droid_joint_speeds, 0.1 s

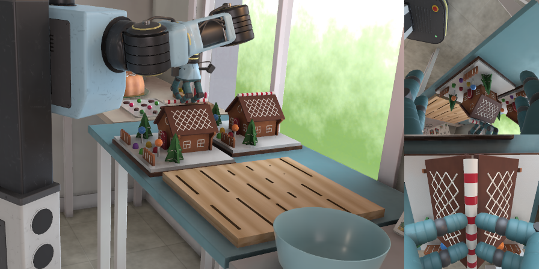R joints 101 16 -107 78 -76 79 -1, 517 -41 976, -1 0 -100, -50 -87 1, 6, tips 19 -11 109, 19 11 109, -19 11 108, -19 -11 108. L joints 115 95 -107 121 -68 81 39, 384 309 1044, 11 -43 -90, 97 23 1, 112, tips 19 66 131, 19 -66 131, -19 -66 131, -19 66 131. Torso joints 718. Base. Camera -783 -903 1352, 82 50 -29, 54 -84 6

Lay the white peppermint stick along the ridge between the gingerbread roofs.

[0.01, 0.05, -0.01, 0.06, -0.01, -0.01, 0.00, 1.00, 0.000, 0.000, 0.000, 0.000, 0.000, 0.000, 0.000, 0.000, 0.000, 0.000, 0.000, 0.000, 0.00, 0.00, 0.00, 0.00, 0.00, 0.00, 0.00, 0.00, 0.000, 0.000, 0.000, 0.000, 0.000, 0.000, 0.000, 0.000, 0.000, 0.000, 0.000, 0.000, 0.000, 0.000, 0.000, 0.00]
